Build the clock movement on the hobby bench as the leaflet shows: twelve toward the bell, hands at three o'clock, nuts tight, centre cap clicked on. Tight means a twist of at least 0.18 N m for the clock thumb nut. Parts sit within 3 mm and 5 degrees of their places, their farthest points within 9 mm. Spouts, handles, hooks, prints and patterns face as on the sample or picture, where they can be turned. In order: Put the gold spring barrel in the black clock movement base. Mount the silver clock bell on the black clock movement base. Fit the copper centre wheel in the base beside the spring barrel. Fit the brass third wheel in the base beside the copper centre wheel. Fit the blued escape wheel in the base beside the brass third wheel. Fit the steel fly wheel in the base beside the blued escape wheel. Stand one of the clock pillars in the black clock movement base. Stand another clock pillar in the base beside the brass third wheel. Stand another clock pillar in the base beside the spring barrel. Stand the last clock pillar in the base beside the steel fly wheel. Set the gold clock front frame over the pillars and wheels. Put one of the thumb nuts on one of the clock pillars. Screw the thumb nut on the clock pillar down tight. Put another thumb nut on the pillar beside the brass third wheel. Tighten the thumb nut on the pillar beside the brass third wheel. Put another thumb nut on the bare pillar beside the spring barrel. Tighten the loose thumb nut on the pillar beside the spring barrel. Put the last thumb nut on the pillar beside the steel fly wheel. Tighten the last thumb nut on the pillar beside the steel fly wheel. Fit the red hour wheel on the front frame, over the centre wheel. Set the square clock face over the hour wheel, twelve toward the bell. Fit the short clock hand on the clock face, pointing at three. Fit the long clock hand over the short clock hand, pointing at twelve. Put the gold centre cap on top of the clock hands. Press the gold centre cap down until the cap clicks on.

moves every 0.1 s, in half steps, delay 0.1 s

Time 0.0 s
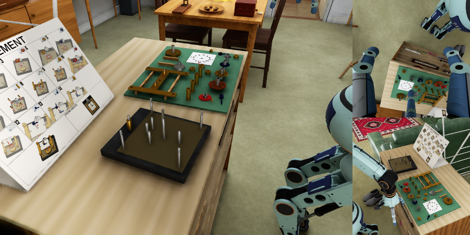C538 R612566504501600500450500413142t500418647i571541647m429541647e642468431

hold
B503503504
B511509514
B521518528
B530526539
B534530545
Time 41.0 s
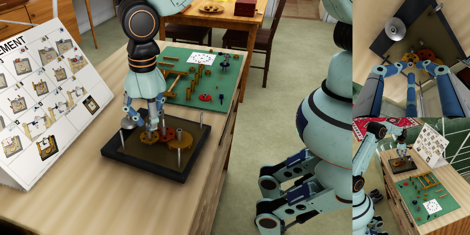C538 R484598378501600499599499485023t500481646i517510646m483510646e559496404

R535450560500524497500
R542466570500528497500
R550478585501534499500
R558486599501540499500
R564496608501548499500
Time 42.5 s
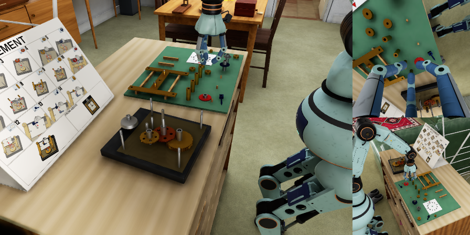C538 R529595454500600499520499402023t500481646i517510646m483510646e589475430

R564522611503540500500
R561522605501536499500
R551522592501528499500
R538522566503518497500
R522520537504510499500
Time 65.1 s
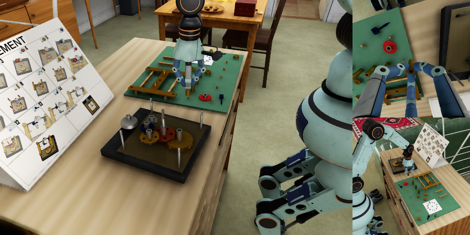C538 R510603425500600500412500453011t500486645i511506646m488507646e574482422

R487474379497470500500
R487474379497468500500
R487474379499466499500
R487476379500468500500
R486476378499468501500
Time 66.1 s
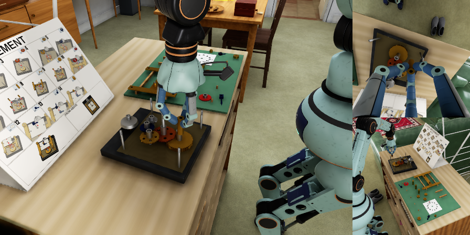C538 R503590360500600501448500414011t500486645i511506646m488507646e570488396

R498508480
R499506493
R499504496
hold
hold
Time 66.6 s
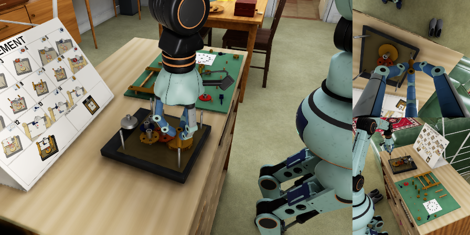C538 R503591355500600500450500413011t500486645i511506646m488507646e569489395

hold
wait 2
R500506500503500500500
R500512500504500502500
R500512500
R500510500
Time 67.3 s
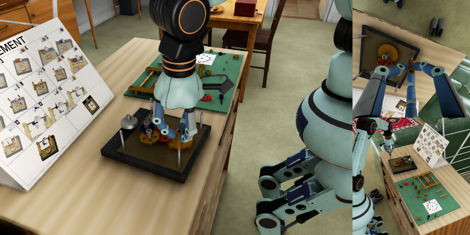C538 R502593355500600502450501413011t500486645i511506646m488507646e568490394

R500510500
R500512500
R500520500t500507497i491496496m508494496
R500530500
R500538500
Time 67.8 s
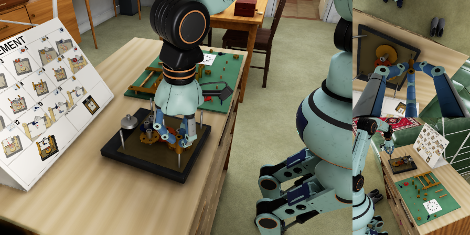C538 R502597355500600502450501413011t500486645i511506646m488506646e567491394

R500542500
R500542500
R500536500
R500526500m510494495
R500518500
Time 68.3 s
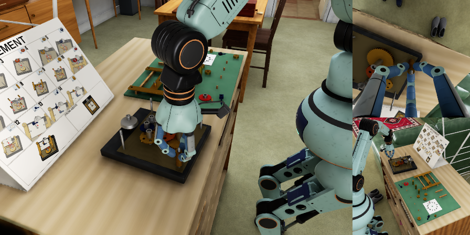C538 R502608355500600502450502413011t500486646i511506646m488506646e563495391

R500508500
hold
hold
R500502500t500505497i494496496m507496496
Rt500502499i498499499m502499499
Rt500499500i501501500m499501500
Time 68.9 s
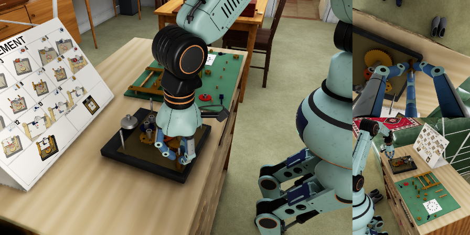C538 R502609355500600502450501413011t500486646i511506646m488506646e563496391

Rt500497500i503502500m497502500
Rt500496500i503502500m497502500
hold
Ri503502500m498501500
Rm498501500
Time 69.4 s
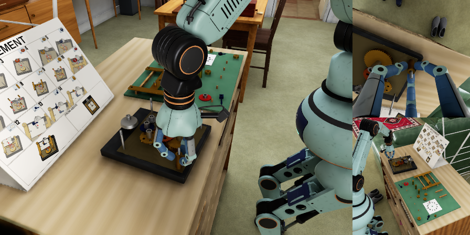C538 R502609355500600502450501413020t500482646i515509646m484508646e563496391

R500496500t500499501i502501501
R500484500
R501468504t500499501
R504454521500506500500t500499500m500501500
R506448544500510500500
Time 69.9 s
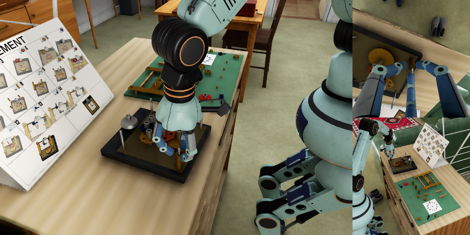C538 R503603357500600502449501414023t500480647i517510647m483509646e565493393

R510456571500514500500
R510472592500518500500
R514488611500524500500
R515496621501528499500
R517500625501530499500
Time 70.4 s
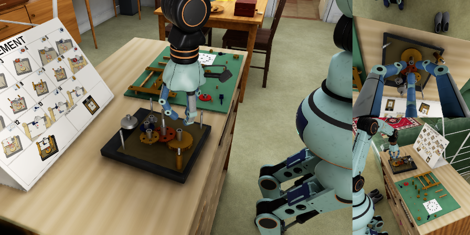C538 R506596383500600501433501425024t500480646i517510647m483510646e573484407

R517504628500532500500
R518504626500532500500
R517504625500532500500
R517506625500532500500
R515506623500530500500
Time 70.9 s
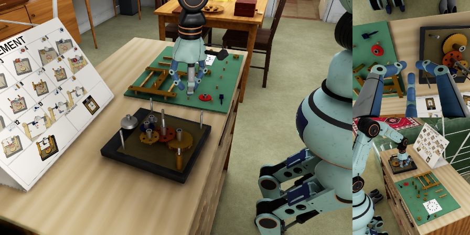C538 R510597414500600500416500446024t500480646i517510647m483510646e577480418

R515506623501528499500
R515508615503524500500
R513514595503518500500
R509520574501512499500
R505524545500508500500
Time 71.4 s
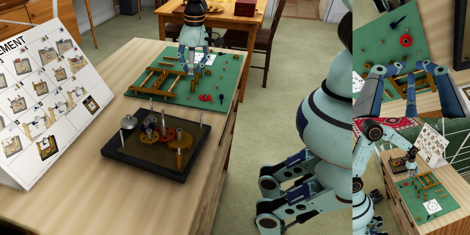C538 R515601445500600500406500467024t500480646i517510647m483510646e578481429

R501524521
R501518507
R501510501
hold
hold
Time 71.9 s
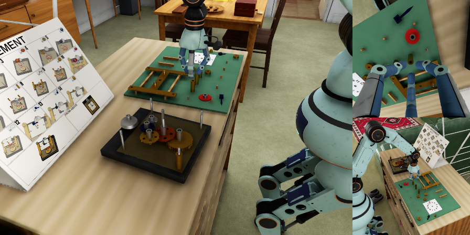C538 R515605448500600500405500468024t500480646i517510647m483510646e576483431

R500500500
hold
R500502500
R500510500500502500500
R501522501
R503532500501502499500
R503536500501502499500
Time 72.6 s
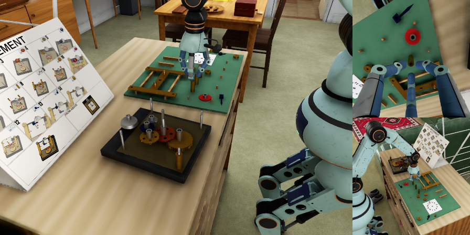C538 R515609448500600500405500469024t500480646i517510647m483510646e573484432

R500530500500502500500
R500520500
R500510500
hold
hold
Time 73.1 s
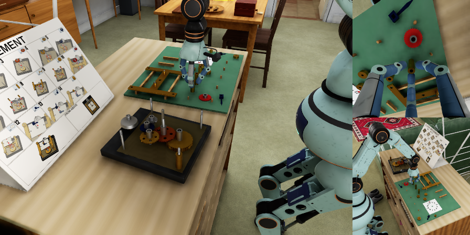C538 R515614448500600500405500470024t500480646i517510647m483510646e571486433

hold
Rt500505500i495497500m503498500
hold
Rt500505500i495497499m504498500
Rt500504500m504498500
Rt500501500m500499500
Rt500503498i494497497m504497498
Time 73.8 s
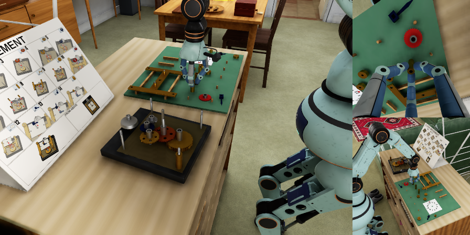C538 R515614448500600500405500470014t500486647i512507647m487508647e571486433

Rt500505497i491495496m506496496
hold
R500492500t500506498m507496497
R500480500m508497497
R493466490500498500500m508497496
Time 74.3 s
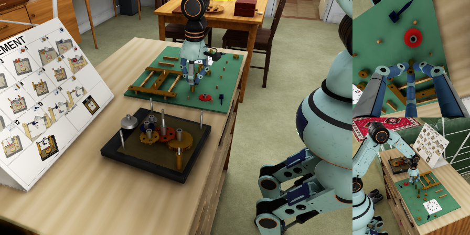C538 R515612448500600500405500470011t500487646i511506646m487507646e572485432

R482456470500496500500m508496496
R466456444500490500500t500506497i492495496
R448464417500484500500i491494495m509495496
R435470399500482500500t500507496i490494494m510495494
R428474389500478500500
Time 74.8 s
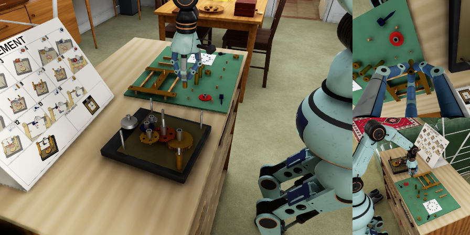C538 R507602434500600501408500462011t500487646i511506646m488507646e573484427

R428476386499474501500
R431476386497474500500m509495495
R431476389497474500500
R429476388499474501500
R428476386499474501500
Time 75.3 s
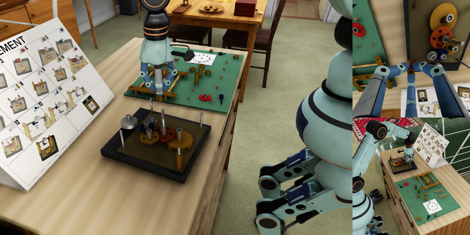C538 R487595404500600500419501441010t500487646i511506646m488507645e564490415

R428476386499476501500
R433478395500480500500
R440482405499484501500
R452492427499488501500
R470504457
